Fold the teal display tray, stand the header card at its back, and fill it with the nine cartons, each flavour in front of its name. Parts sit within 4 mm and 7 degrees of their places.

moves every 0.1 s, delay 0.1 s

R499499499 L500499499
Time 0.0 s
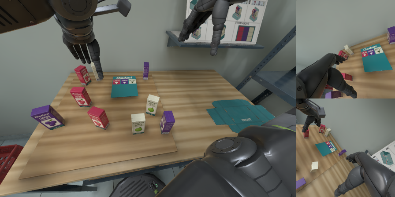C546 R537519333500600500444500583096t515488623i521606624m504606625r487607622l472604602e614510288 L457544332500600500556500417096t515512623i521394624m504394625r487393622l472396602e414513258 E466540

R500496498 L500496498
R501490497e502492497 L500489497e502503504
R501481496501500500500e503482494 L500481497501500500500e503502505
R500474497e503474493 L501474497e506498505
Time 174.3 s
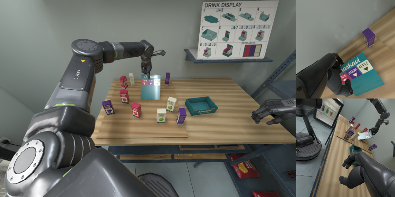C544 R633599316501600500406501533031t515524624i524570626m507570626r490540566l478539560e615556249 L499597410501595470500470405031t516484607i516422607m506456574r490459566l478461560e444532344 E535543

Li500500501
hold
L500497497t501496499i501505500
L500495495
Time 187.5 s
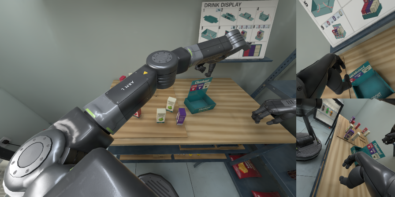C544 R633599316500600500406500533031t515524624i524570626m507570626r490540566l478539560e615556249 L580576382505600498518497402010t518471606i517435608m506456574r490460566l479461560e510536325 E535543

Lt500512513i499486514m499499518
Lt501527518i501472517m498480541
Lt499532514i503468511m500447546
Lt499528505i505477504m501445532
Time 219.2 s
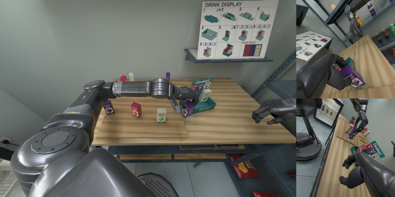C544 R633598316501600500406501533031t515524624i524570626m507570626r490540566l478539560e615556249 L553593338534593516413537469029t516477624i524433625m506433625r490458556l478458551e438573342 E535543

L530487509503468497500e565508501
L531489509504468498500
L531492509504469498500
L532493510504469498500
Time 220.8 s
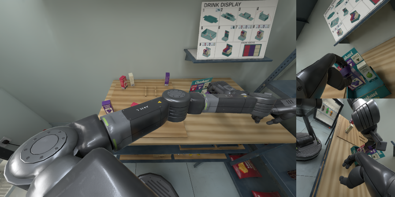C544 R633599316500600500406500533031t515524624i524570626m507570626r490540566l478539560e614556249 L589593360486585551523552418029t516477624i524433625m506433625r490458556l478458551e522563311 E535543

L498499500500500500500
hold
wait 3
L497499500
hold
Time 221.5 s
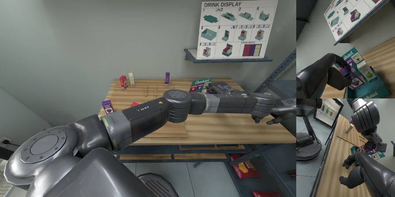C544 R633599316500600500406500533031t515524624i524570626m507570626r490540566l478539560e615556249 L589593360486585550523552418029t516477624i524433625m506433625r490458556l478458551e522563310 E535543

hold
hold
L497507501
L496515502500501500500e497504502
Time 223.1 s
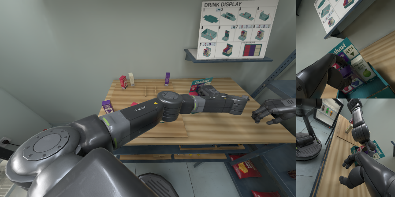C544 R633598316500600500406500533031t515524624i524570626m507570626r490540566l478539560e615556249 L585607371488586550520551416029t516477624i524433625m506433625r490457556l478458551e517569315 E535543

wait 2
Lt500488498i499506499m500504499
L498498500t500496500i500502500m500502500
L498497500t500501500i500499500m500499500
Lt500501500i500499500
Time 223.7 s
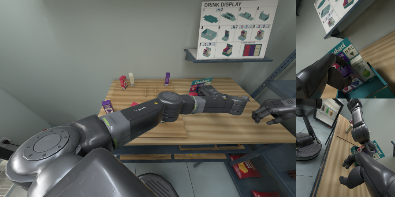C544 R633599316500600500406500533031t515524624i524570626m507570626r490540566l478539560e615556249 L586608371488586550520551416029t515477624i524433626m506433625r490457556l478458551e517569315 E535543

L498496500t500501500i500498500m500498500
L498495499t500502500i500497500m500497500
L498494499t500503500i500497500m500497500
L498493499t500502500i500496500m500497500r500500501l500500501
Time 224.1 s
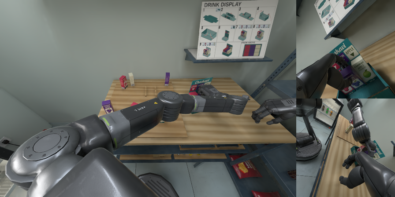C544 R633598316500600500406500533031t515524624i524570626m507570626r490540566l478539560e615556249 L585607371488586550520551417034t515480625i524431626m507431626r490457556l478458551e517569315 E535543

L498491500t500499500m500497500r500502504l500502504
L498489499r500501503l500501503
L498486499
L498483500r500502504l501502503
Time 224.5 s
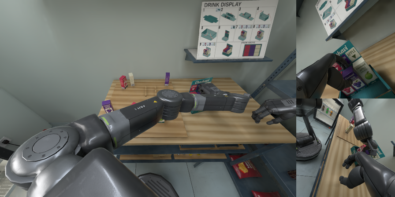C544 R633598316500600500406500533031t515524624i524570626m507570626r490540566l478539560e615556249 L585604371488586550520551416039t515481625i524427626m507427626r490458558l478459553e517567316 E535543

L498487500l501502503
Lr500502504l500501502
Lr500500502l500500502
Lr500500502
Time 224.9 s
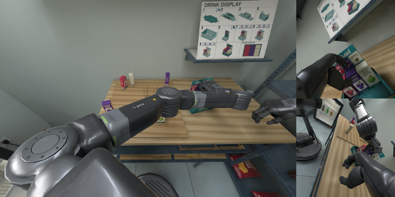C544 R633598316500600500406500533031t515524624i524570626m507570626r490540566l478539560e615556249 L585599371488586550520551416038t515480625i524427626m507427626r490461563l478461556e517565318 E535543

Lr500500502l501500502
L497495497499503501500t500504500i500495500m500496500r500500502l501500502
L494489492498509503500t500510500i500490500m500490500e484494519
L487485488497515505500t500515500i500485500m500485500r500499501
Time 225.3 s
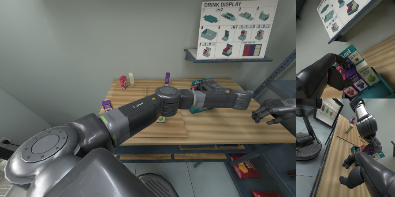C544 R633599316500600500406500533031t515524624i524570626m507570626r490540566l478539560e614556249 L585598371489586549517550415042t515482625i524424626m507425626r490460566l479461559e516565318 E535543

L478485483496519506500
L472487480496521507500
L465489478495524508500
L459491476494527509500e443493532
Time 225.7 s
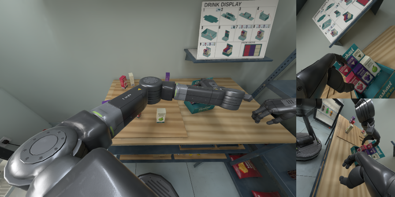C544 R633598316500600500406500533031t515524624i524570626m507570626r490540566l478539560e615556249 L577593363495588548488547412069t515495625i524411626m507411626r490460566l479461559e501563332 E535543

L454492477494528509500e439491528
L453494479494528510500e435491523
L451495480494529510500e433492517
L451495482494529510500e431491511
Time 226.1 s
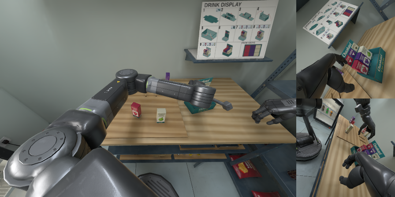C544 R633598316500600500406500533031t515524624i524570626m507570626r490540566l478539560e615556249 L559591354500591542449536422070t515495625i524411626m507411626r490460566l479461559e476560344 E535543

L450495483493529510500e428490505
L451495483493529510500e429488499
L451496483493529510500
L452497483494529509500
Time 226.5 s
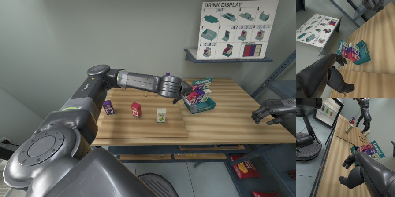C544 R633598316500600500406500533031t515524624i524570626m507570626r490540566l478539560e615556249 L539589347503594533418521447070t515495625i524411626m507411626r490460566l479461559e447556347 E535543

L455499483494528509500
L460502483494526509500
L469505485495523507500
L478508488496518505500
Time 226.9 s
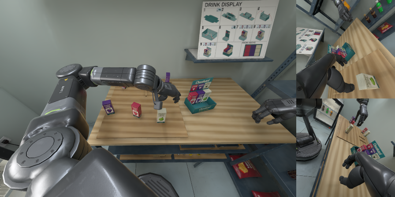C544 R633598316501600500406501533031t515524624i524570626m507570626r490540566l478539560e615556249 L522590340501597525402506481070t515495625i524411626m507411626r490460566l479461559e423552340 E535543

L486509491496513504500
L492507494497509503500
L497504497499505502500
hold
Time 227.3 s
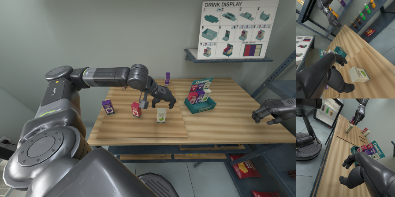C544 R633598316501600500406501533031t515524624i524570626m507570626r490540566l478539560e615556249 L517593336501598521400501498070t515495625i524411626m507411626r490460566l479461559e415552336 E535543

hold
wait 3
L501499499
hold
hold
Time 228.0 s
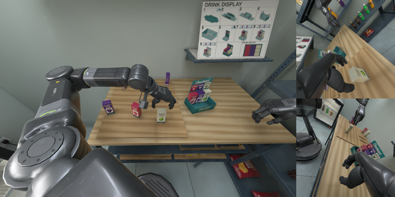C544 R633598316501600500406501533031t515524624i524570626m507570626r490540566l478539560e615556249 L517594336500598521400500499070t515495625i524411626m507411626r490460566l479461559e415553337 E535543

hold
L500511498t500497500i500503500m500505500
L501523498
L500526499m500505500
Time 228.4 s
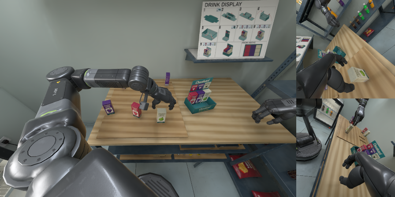C544 R633598316501600500406501533031t515524624i524570626m507570626r490540566l478539560e615556249 L517597336500598521400500499067t515494625i524412626m507413626r490460566l479461559e415553337 E535543

L500520499t500497500i500503500m500505500
L499511499i500503500m500505500
L500503499500500500500t499497500i500503500m500505500e500499500
L500499499t499497500i500504500m500505500e501495501
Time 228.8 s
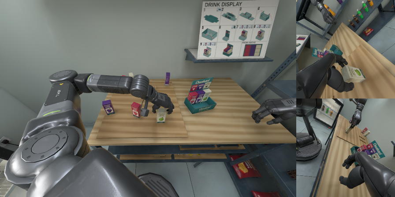C544 R633598316501600500406501533031t515524624i524570626m507570626r490540566l478539560e615556249 L517604336500598521400500499059t516491625i524416626m507420626r490460566l479461559e415557336 E535543

Lt500497500i500504500m500506500e501496501
Lt500497500i500504500m500506500
Lt500496500i500505500m500500499
Lt500496500i500506500m500498500
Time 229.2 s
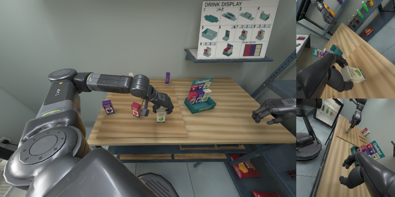C544 R633598316501600500406501533031t515524624i524570626m507570626r490540566l478539560e615556249 L517604336500598521400500499050t515488625i524421626m506426626r490460566l479461559e415555336 E535543

Lt500496500i500506500
Lt500495500i500506500
Lt500499500i500502500m500501500
Lt500493499i499504499m500504499r500500499l500500499
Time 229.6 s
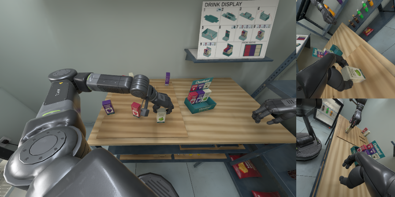C544 R633598316501600500406501533031t515524624i524570626m507570626r490540566l478539560e615556249 L517604336500598521400500499047t515485625i524425626m507423626r490460566l479461559e415555336 E535543

L500494499t501488498i499507498m500506498r500500497l500500497
L500485499t501485497i499509498m500507498l501500497
L507476501500499500500r500500497
L519470505500497500500t501485498i499510499m499507499r500500497l501499497
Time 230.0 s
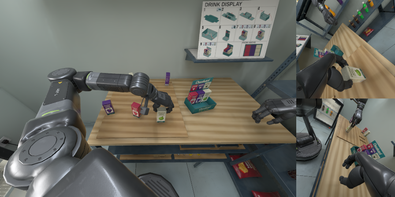C544 R633598316501600500406501533031t515524624i524570626m507570626r490540566l478539560e615556249 L517602336500598521400500499044t515484624i524425625m507425625r490460564l479461557e415554336 E535543

L534472508500496500500
L544478511501496500500r500500497
L550484513501496501500i499509498r500500497l500500498
L552486514501496500500
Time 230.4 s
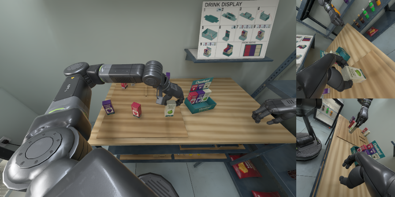C544 R633598316501600500406501533031t515524624i524570626m507570626r490540566l478539560e615556249 L532591341498598521400500494043t515484625i524426626m506426625r490460560l479460554e429552343 E535543

L551488514501496500500m500506498r500499497l500500498
L551489514501496500500
L551490514501497500500e551493502
L551492514501497499500t501484497r500499499l500499499e552493498
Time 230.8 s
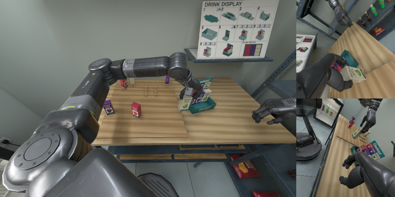C544 R633598316501600500406501533031t515524624i524570626m507570626r490540566l478539560e615556249 L553587347496598521401498488043t515484625i524426626m506426625r490459557l479460552e451550347 E535543

L552493515501496499500e551494495
L551495515501496500500
L551497516501496500500r499499499l500499500
L551497516501496499500
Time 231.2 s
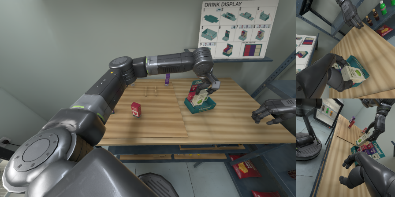C544 R633599316501600500406501533031t515524624i524570626m507570626r490540566l478539560e615556248 L574585353494598521401498483043t515484624i524426626m506426625r490458557l478459551e473548345 E535543

L550499518501496499500
L546501519501496499500
L536504520501496499500
L524507520502497499500
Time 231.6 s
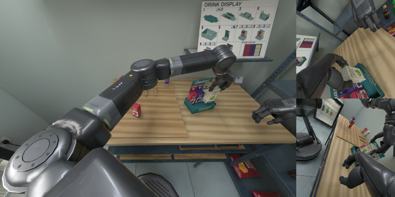C544 R633598316500600500406500533031t515524624i524570626m507570626r490540566l478539560e615556248 L595586361493598520403497477043t515484624i524426626m506426625r490458556l478458551e495547337 E535543

L512510518502498499500
L503510513501498499500
L498507507
L497502503
